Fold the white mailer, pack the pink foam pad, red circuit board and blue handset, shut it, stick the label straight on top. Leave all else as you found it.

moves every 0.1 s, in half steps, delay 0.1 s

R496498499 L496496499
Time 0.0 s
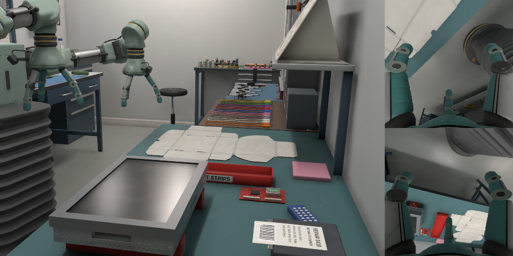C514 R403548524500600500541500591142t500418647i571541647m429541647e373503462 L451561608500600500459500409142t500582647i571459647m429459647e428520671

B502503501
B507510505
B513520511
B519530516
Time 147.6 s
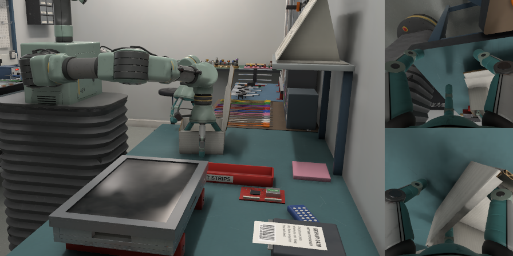C514 R510594567500600494503506600101t500445647i548527646m444534646e460523523 L490592662486596476598517512106t500561647i553470647m447470646e464544737

Rm505496501
Rm506495501
Rm508495501
Ri493509502m509494501
Ri493510501m510493500
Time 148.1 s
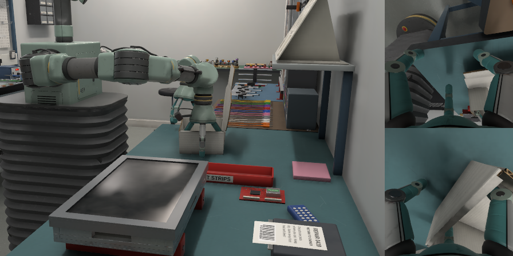C514 R510594567500600494503506600101t500445647i549526647m445533646e460523523 L490592662486596476598517512106t500561647i553470647m447470646e464544737

Rm511493500
Rm511493501
Rm510493501
Ri491511502m510493502
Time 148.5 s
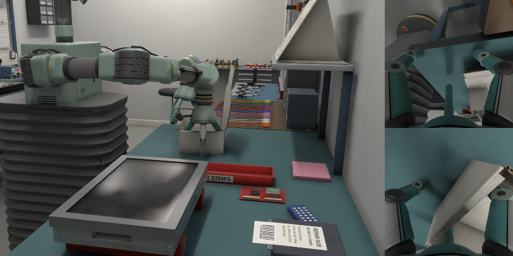C514 R511594567499600494502506600098t500445647i550526646m449530645e461523524 L490593662486596476598517512106t500561647i553470647m447470646e464544737

hold
L502500492
Ri490511502 L502500480502502501500
L502492469499502502500
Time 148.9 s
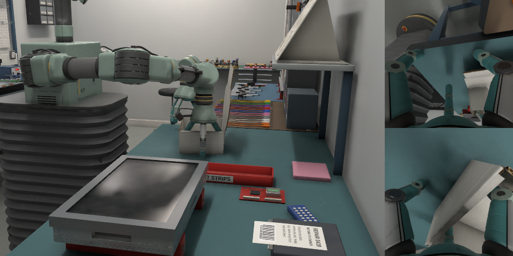C514 R511594568499600494502506600094t500445647i550527646m453527646e461523524 L491593662486596476598517512106t500561647i553470647m447470646e465545737

Ri490512501 L500470469495500503500
Rm505497502 L498460468491500502500
Ri489512501m504498502 L498480456492500500500
Ri489513501 L498510439494500500500t500501500
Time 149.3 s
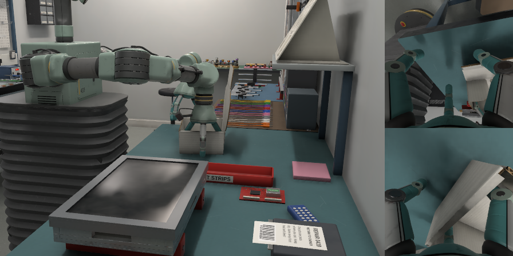C514 R511594568499600494502506600093t500445647i550527647m454526646e461523524 L490588656485595473598518511106t500561647i553470647m447470646e468544734

Rm503498502 L497530429
Rm503499502 L498522431502500501500
L496492441514500494500
Ri489513500m502499502 L496462447527504487500
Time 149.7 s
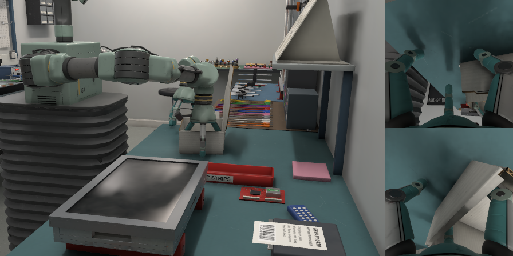C514 R511594567500600494502506600094t500445647i549527647m454526646e461523524 L490591644486595473598518511107t500562647i553470647m447470646e473548726

Ri488513500 L499444452532510482500t500499500
Rm501500502 L501442451530516483500
Ri491509501m500501502 L504448447527518487500
Ri492508501m500502502 L507452446523520492500
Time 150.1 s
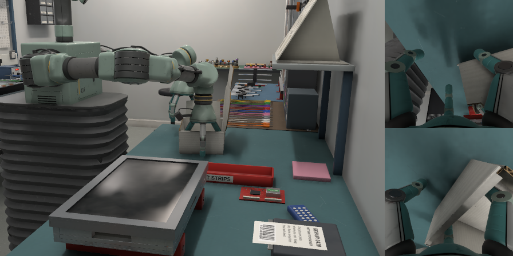C514 R511594568500600494503506600093t500445647i544535646m454525647e461523524 L490582636495600492599506508106t500561647i553470647m447470646e483538711

Ri494505501m499503502 L509454446515518498500
Ri495502501 L509462453508516502500
Ri496499502m498503502 L507478458501512504500
Ri496497502m497503502 L505496466t500501499
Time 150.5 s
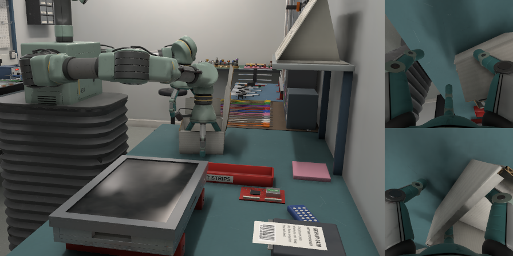C514 R511594568500600494503506600094t500444647i543539646m455526647e460523524 L492574626496600501600504498106t500561647i553470647m447470646e489527696

Ri497496502m496504501 L502508471
Ri498495502 L501514475
Ri498494502m495505501 L501516475
Ri499493502m495506501 L501518473
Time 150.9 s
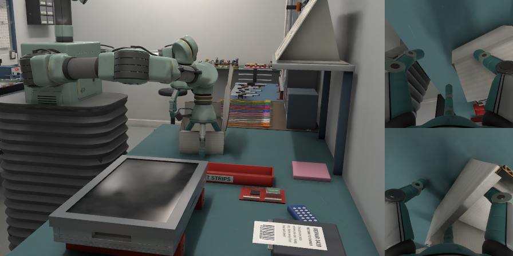C514 R511594568500600494504506600093t500444647i543537646m455524647e461523523 L492574622496600501600504498106t500561645i553470647m447470646e490526691

Ri500493503m494508501 L503518476t500502501
Ri501493503
Ri502492502m494510500 Lt500503502
Ri502491502m494509500
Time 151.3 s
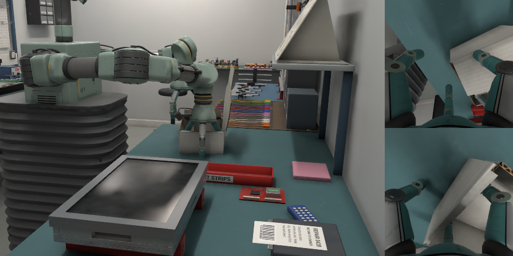C514 R511594569500600494505506600094t500444647i543535646m453526647e461523524 L492575621498600501600502500105t500559646i553470647m447470646e490526688

Ri503490502 Lt500505501
Ri503489503 Lt500505501
Ri504488503 Lt500504501
Ri504486503
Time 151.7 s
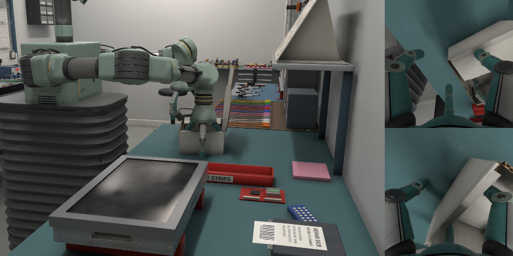C514 R511594568500600495505505600097t500445647i544536646m451530646e461524524 L492575619498600501600502498107t500562647i553470647m447470646e491527687

Ri505485503m497503501 Lt500502500
Ri505485502m497503501 Lt500501500
Ri506484502m497503501
Ri506483502m497503501
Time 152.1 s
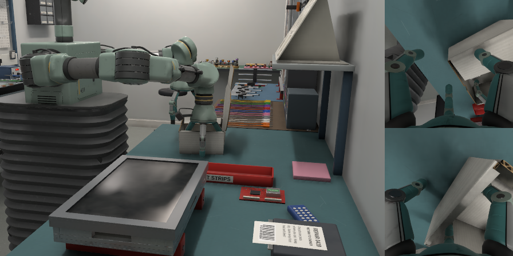C514 R511594569500600495505505600096t500445647i545533646m451529646e461524524 L492575619498600500600502497107t500563647i553470647m447470646e491527688

Ri506484501
Ri506485501m498502501 Lt500500499
L501508498498502508500t500499500
Ri503490501m498501502 L507496498492502506500
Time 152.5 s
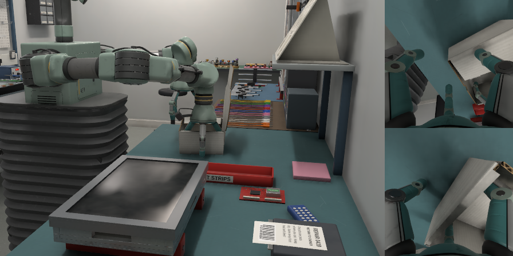C514 R511594568500600494505506600096t500445647i551523646m451530646e461524524 L492575619498600500600502497108t500563646i553470647m447470646e491527688

Ri501493502m499501502 L518486497485502502500
Ri499496502 L535492493473498492500
Ri498498502m499500502 L550502491466492486500e490550543
Ri497498502m499499501 L560506486475486487500
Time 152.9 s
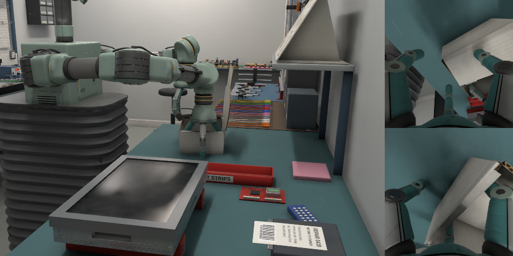C514 R511594568500600494505506600097t500445647i553520646m451530647e461523524 L497574618501599488600499497107t500562647i553470647m447470646e490529692

Ri496499502 L558506479486482490500
Ri496501502m499499501 L540516468499482496500
Ri496501502m501500501 L521530462509488505500m500508501
Ri496502502 L503544468530506521500
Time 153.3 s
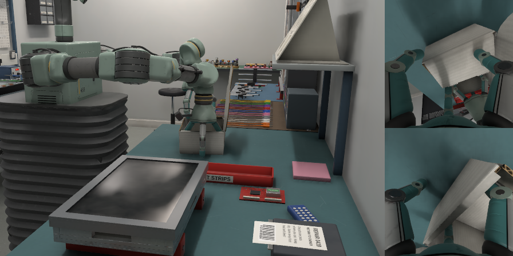C514 R511594568500600494504506600097t500445647i552521646m449529647e461523524 L506576614508598481599493508108t500562647i553470647m446468646e490534693

Ri495503501m502499501 L498552479544520535500t500499500
L499556489542520535500
Ri494504501m503498501 L501558496530510525500
Ri494504502m504498502 L501552502520500512500
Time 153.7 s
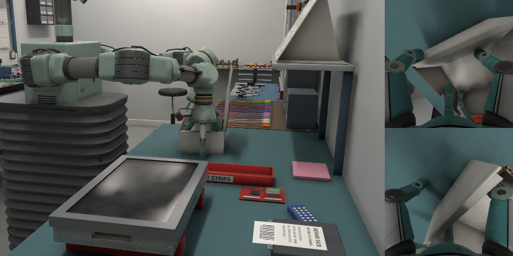C514 R511594568500600494504506600098t500445647i552522646m449530646e461523524 L506584611491600502600509499108t500562647i554469646m447470647e492531676

Ri493504503m504497502 L501540504513492506500t500499500m500499500
Ri494502503m505496502 L504510509510476503500
Ri493503503 L507484512507464504500
Rm506495502 L508470517510462507500
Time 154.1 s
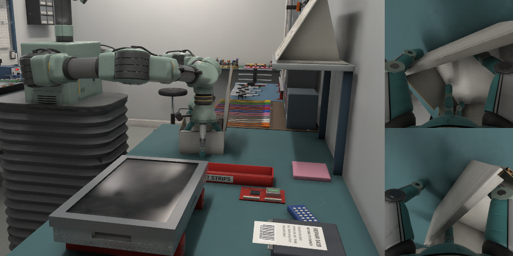C514 R511594568500600494504506600098t500445647i552523646m449530646e461523524 L506591611484598512599515507107t500560647i555470646m447469647e492533671

Ri492504503m507494502 L508466515512470510500t500501500i498499500
Ri492504502 L509466511512478510500i498499500
Ri491505502m508493502 L510466509507486510500t500503499
L510462509504494514500i497499500
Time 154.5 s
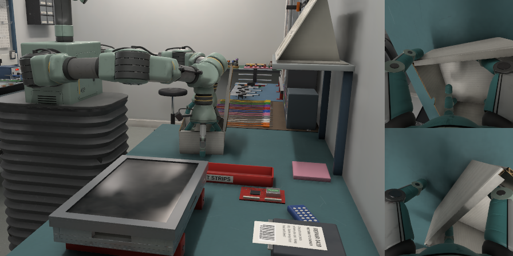C514 R511594568500600494503506600098t500445647i552524646m449531646e461523524 L507586613476596514595520523106t500558647i555470646m447469647e492529669

Ri490506502m509492502 L508462508504500514500t500505499
Rm509491501 L506474508504500509500
Ri489507502m510491501 L505486505t500506500i500501500
Ri489507502
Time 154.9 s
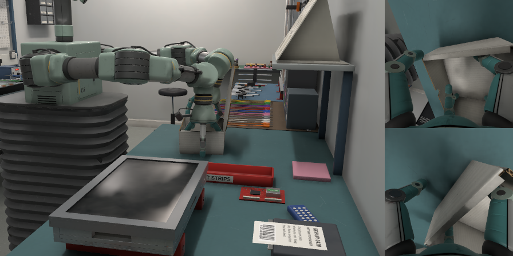C514 R511594568500600494503506600098t500445647i552524646m449530647e461523524 L507580613469594516594528522105t500559646i552469646m447469647e491524665

Ri488508502m511490501
Rm512490501 Lt500505500
Ri487509502 Lt500506500
Ri487509501m513489500
Ri486510501m514489500
Ri486511501m513490501
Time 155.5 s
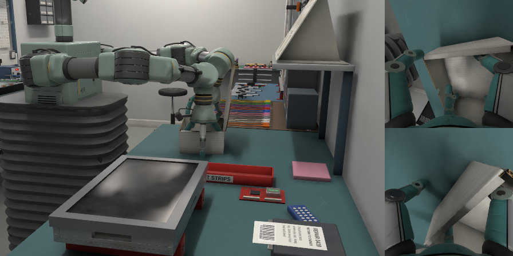C514 R510594568500600494502506600096t500445647i551525646m451528646e461523524 L507580613468593516593528522106t500561647i553470646m447469647e491524665

Ri486511501 Lt500506499
Ri485512501
Rm505495501
Ri492507501m500498502
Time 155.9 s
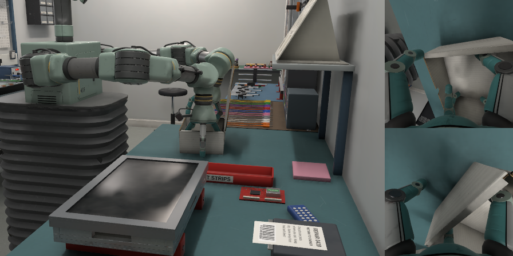C514 R511594568500600494503506600087t500445647i543532646m460522646e461523524 L508580613468593516593528523108t500563647i553470646m447469647e491524665

Rm498500502
Ri494505502m496501502 Lt500502500
Ri495504502m494502502
Ri497503502m492502502
Ri498502502m491503502 Lt500501500
Ri499502502m489504502
Ri500501503m487505502 Lt500500499
Ri501500503m485506502
Ri502500503m484507502
R497536497i504499502m482508501
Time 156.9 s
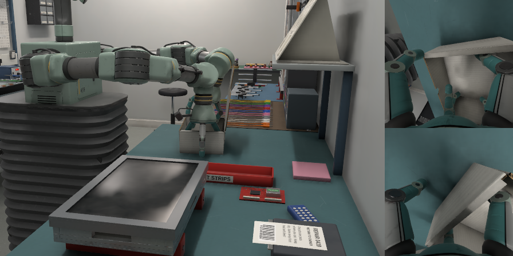C514 R510594568499600494504506600087t500444647i541533647m460523646e461523524 L508580613468593516593528523107t500563646i553470646m447469647e491524665

Ri505499502m481509501 Lt500500501
Ri506498502m479510500 Lt500499501
Ri508498502m477511500
Ri508497502m479511499
Ri509497502m481511499 Lm515509500
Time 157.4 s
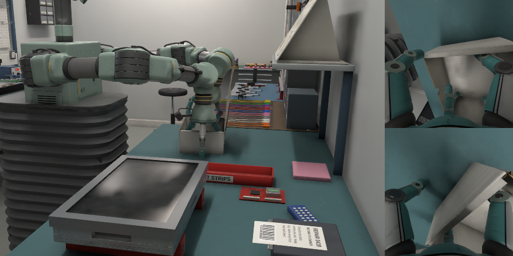C514 R511594568500600494504506600092t500444647i543532646m453526647e461523524 L508580613468594516593528523107t500562647i553470646m447469647e491524665

Ri509496502 Lm513508501
Ri510496502 Lm512507501
Ri511495502m490506499 Lm514508498
Rm492505499 Lm514508498
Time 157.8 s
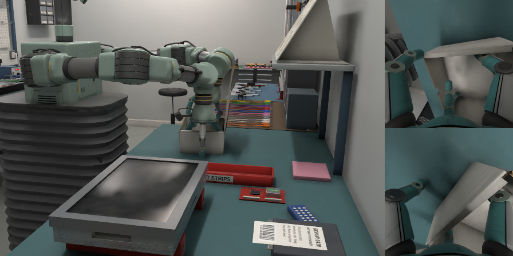C514 R511594568500600494505506600099t500445647i543532646m445531647e461523524 L508580613469594516593527523096t500562647i553470646m460477648e491524665

Ri513494502m494504499 Lm514508497
Ri513494501m496503499 Lm514508496
Ri514494501m497502499 Lm513508495
Ri515493501m498501499 Lm513508494
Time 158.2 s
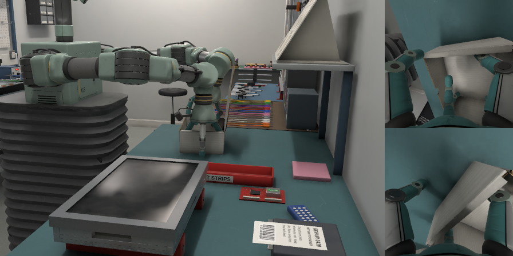C514 R511594568500600495505505600098t500445647i544531646m446531647e461523524 L508580613468594516593528523082t500561647i553470646m478487644e491524665

Ri515493501m499501499 Lm512507493
Ri516492501m500500499 Lm512507493
Ri516492501m501500500 Lm512506492
Ri517491501m501499500 Lm511506491
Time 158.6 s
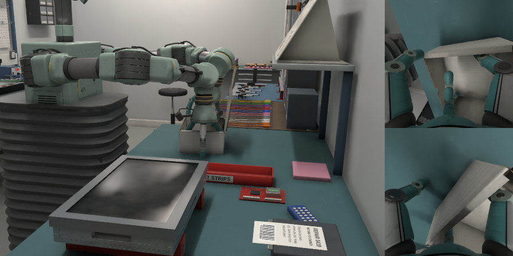C514 R511594568500600495505505600098t500445647i545531646m447531646e461523524 L508580614468594516593528523072t500561647i553470646m491495637e491524665

Ri517491501m501499500 L501498504500500500500m510506491
Ri518490501m502499500 L500500508498508499500m510506490
Ri518490500m502498500 L498500514497518497500m509505489
Ri518490500 L497500518495526496500m508505489
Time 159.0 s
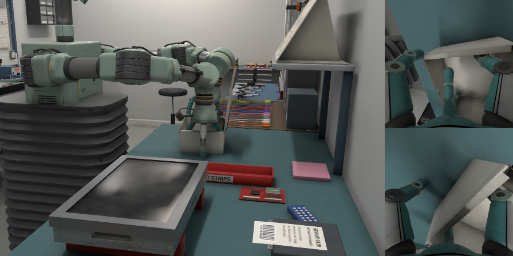C514 R511594568500600495505505600096t500445647i546529646m450530646e461523524 L508580614469594516594528519069t500560647i553470646m506503624e491524666

Ri518490500m502498501 L498500520495528496500m508505489
Ri519490500 L498500520495532495500m507504488
Rm502497501 L500502523494536492500m506504488
Ri512493500m503497501 L501504525494538492500m505503489
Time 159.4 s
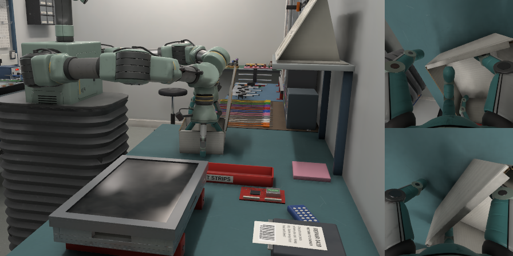C514 R511594568500600495505505600100t500445647i555524646m450530646e461523524 L507580617476595518597525498076t500560647i553470646m515509610e492522669

Ri506496501m504496501 L503506526494540492500m503502491e500500531
Ri502498502 L506508524494540492500m501500493e500506531
Ri497500502m505495502 L506508524494540492500m500500494
Ri494501502m506494502 L508510523493540494500m500499495
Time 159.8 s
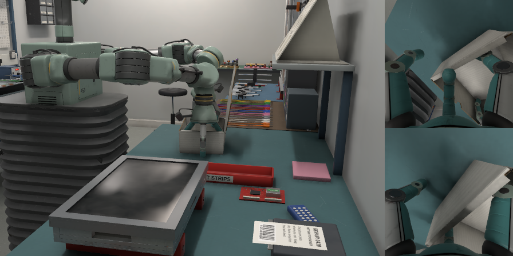C514 R511595568500600494504506600105t500445647i563520646m449530645e461523524 L508582622486597519594519471079t500560647i553470646m518511599e492522675

Ri491501502m507494502 L508510523495538495500m500500497
Ri489502502m508493502 L508508517497526495500
Ri487502502
Ri485503502m510492502
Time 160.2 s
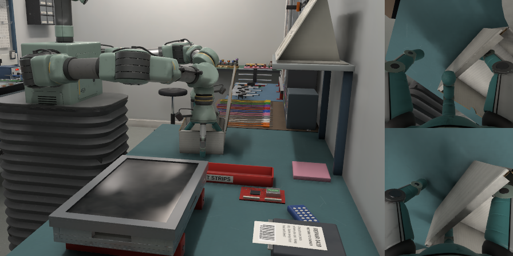C514 R511594568500600494504506600105t500445647i562521646m448530646e461523524 L509583625493598518586515450080t500562647i553470646m518510596e491522680

Ri483503502
Ri482503502m512491502 L501500502
Ri481503502m513491502
Ri481502502m514491502
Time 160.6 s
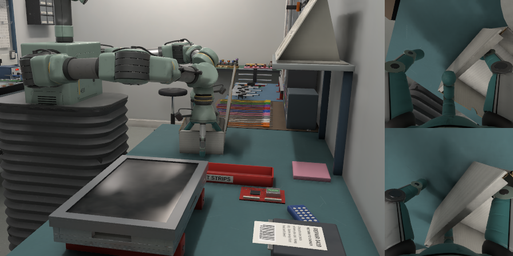C514 R511594568500600494503506600102t500445647i557523645m447530646e461523524 L509583625494598518585515450080t500562647i553470646m518510595e491522681

Ri481502502m515491502
Ri482500502m516491502
Ri482500502m517490502
Ri483500502m518490502
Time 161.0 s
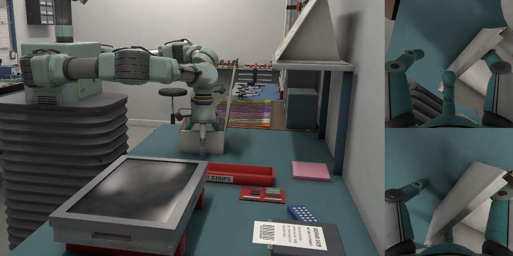C514 R511594568501600494503506600099t500445647i550527646m447529646e461523524 L509584625494598518585515450080t500563647i553470646m518510595e491522681

Ri484500502m518490501
Rm519490501
Rm518491500
Ri492499502
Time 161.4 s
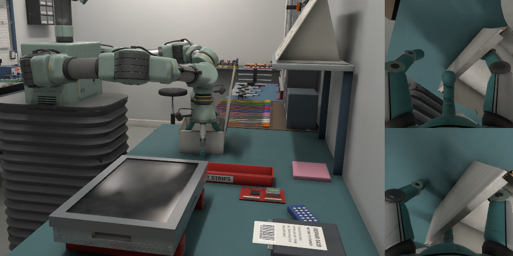C514 R511594568501600495503505600090t500445647i542529646m453526647e460523524 L509584625494598518585515450080t500563647i553470646m518510595e491522681

Ri494499502
Ri496499502m509496500
Ri497500502m506498501
Ri499500502m502500501
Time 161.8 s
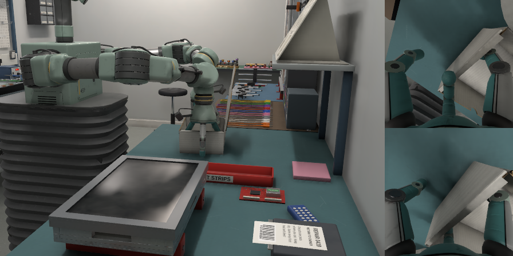C514 R511594568500600494504506600083t500444647i541528646m462521646e461523524 L509584625494598518585515450080t500563647i553470646m518510595e491522681

Ri501500502m499502501
Ri502500503m497503502
Ri503500503m495504502
Ri505500503m493505502
Ri506500503m491506502 L501500502
Ri507500502m489507501 L501508504
Ri509500502m487508501 L501518504
Ri510500502m485509501 L501522504
